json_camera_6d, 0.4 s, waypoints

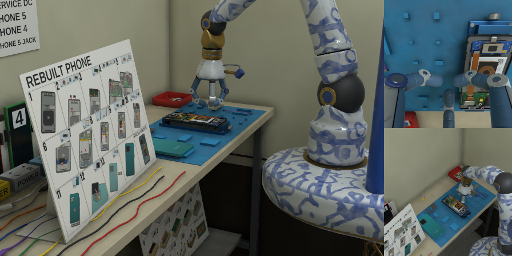R 52 -63 1590, -4 95 32, -82 15 -56, 19, tips 0 -18 132, 14 9 133, -14 10 132. Base. Camera 477, 0 -95 -31
{"arm": {"position": [0.052, -0.063, 1.590], "rotation": [0.575, 0.286, -0.767, -0.817, 0.154, -0.555], "gripper": 0.019, "thumb": [0.000, -0.018, 0.132], "index": [0.014, 0.009, 0.133], "middle": [-0.014, 0.010, 0.132]}, "base": [0.000, 0.000, 0.000]}

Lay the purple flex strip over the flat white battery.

{"arm": {"position": [0.104, -0.079, 1.693], "rotation": [0.557, 0.368, -0.745, -0.820, 0.101, -0.563], "gripper": 0.018, "thumb": [0.000, -0.017, 0.133], "index": [0.015, 0.009, 0.133], "middle": [-0.015, 0.010, 0.133]}, "base": [0.000, 0.000, 0.000]}
